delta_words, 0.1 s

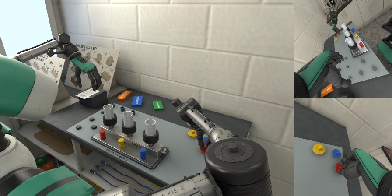R 213 529 626, 0 100 0, 90 0 43, 8, tips 15 34 125, 21 57 126, 4 57 126, -13 52 122, -27 55 110. L -285 377 876, 0 100 1, -91 0 42, 70, tips 15 -4 125, 21 -89 125, 4 -90 126, -13 -90 122, -27 -90 109. Base. Camera 564, -1 45 89, 100 2 0

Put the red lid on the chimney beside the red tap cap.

R right 0 tipaway 0 close 8t501512496i500497498m500499498r500500500l500499500 L right 0 close 1t500499500i500499500m500500500r500499500l500499500 B500500500
